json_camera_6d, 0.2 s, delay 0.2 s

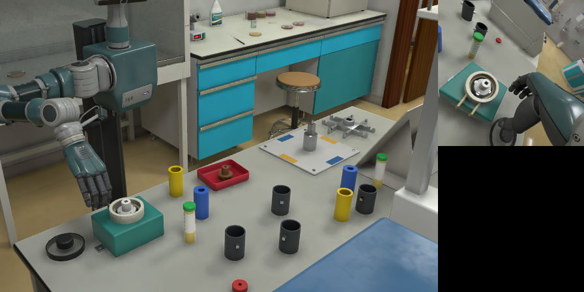R -306 121 1208, -1 89 45, 69 33 -64, 62, tips 15 9 124, 21 85 126, 4 86 126, -13 82 122, -29 86 110. Base. Camera 1656, 1 -89 -45
{"arm": {"position": [-0.306, 0.121, 1.208], "rotation": [0.724, -0.304, 0.619, 0.689, 0.330, -0.645], "gripper": 0.062, "thumb": [0.015, 0.009, 0.124], "index": [0.021, 0.085, 0.126], "middle": [0.004, 0.086, 0.126], "ring": [-0.013, 0.082, 0.122], "little": [-0.029, 0.086, 0.110]}, "base": [0.000, 0.000, 0.000]}

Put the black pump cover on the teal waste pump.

{"arm": {"position": [-0.385, 0.172, 1.202], "rotation": [0.797, -0.268, 0.542, 0.604, 0.363, -0.709], "gripper": 0.064, "thumb": [0.014, 0.007, 0.124], "index": [0.021, 0.086, 0.125], "middle": [0.004, 0.087, 0.125], "ring": [-0.013, 0.087, 0.122], "little": [-0.028, 0.089, 0.109]}, "base": [0.000, 0.000, 0.000]}
